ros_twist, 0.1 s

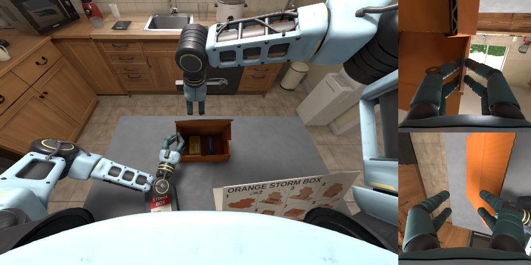R 470 13 313, 27 0 -96, -96 -3 -27, 51, tips 19 -34 131, 19 34 131, -19 34 131, -19 -34 131. L 428 102 147, 98 -18 -6, 17 98 -4, 0, tips 18 6 130, 19 -7 131, -19 -9 131, -19 4 130. Base. Head 0 57. Camera 123 1 663, 54 0 -84, 0 -100 0

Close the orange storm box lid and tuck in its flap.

right_twist: {linear: {x: 0.000, y: 0.000, z: 0.000}, angular: {x: 0.00, y: 0.00, z: 0.00}}
right_gripper: {position: 0.052}
right_thumb: {thumb_x: 0.000, thumb_y: 0.000, thumb_z: 0.000}
right_index: {index_x: 0.000, index_y: 0.000, index_z: 0.000}
right_middle: {middle_x: 0.000, middle_y: 0.000, middle_z: 0.000}
right_ring: {ring_x: 0.000, ring_y: 0.000, ring_z: 0.000}
left_twist: {linear: {x: 0.000, y: 0.000, z: 0.000}, angular: {x: 0.00, y: 0.00, z: 0.00}}
left_gripper: {position: 0.000}
left_thumb: {thumb_x: 0.000, thumb_y: 0.000, thumb_z: 0.000}
left_index: {index_x: 0.000, index_y: 0.000, index_z: 0.000}
left_middle: {middle_x: 0.000, middle_y: 0.000, middle_z: 0.000}
left_ring: {ring_x: 0.000, ring_y: 0.000, ring_z: 0.000}
cmd_vel: {linear: {x: 0.000, y: 0.000}, angular: {z: 0.00}}
head: {pan: 0.00, tilt: 0.00}
